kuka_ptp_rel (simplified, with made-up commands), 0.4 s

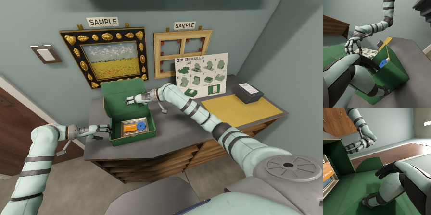R joints 39 31 -27 100 92 -57 -43, 517 -21 162, 49 43 -76, -5 88 47, 60, tips 14 3 105, 17 76 105, 3 76 105. L joints 22 28 -4 94 120 -98 -36, 438 153 68, 6 -46 -88, -8 88 -47, 46, tips 13 -11 105, 18 -70 106, 3 -69 102. Torso joints 299. Base. Head -18 44. Camera 102 -25 568, 64 -22 -74, -31 -95 2

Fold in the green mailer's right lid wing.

R: PTP_REL {A1 -0.03, A2 0.01, A3 0.05, A4 -0.02, A5 0.07, A6 -0.03, A7 -0.06}
R: GRIP(60.2)
R: SET_thumb({thumb_x -0.6, thumb_y -1.0, thumb_z 0.0})
L: GRIP(30.7)
L: SET_index({index_x 0.5, index_y 1.1, index_z -0.2})
L: SET_middle({middle_x 0.2, middle_y 0.7, middle_z 1.3})
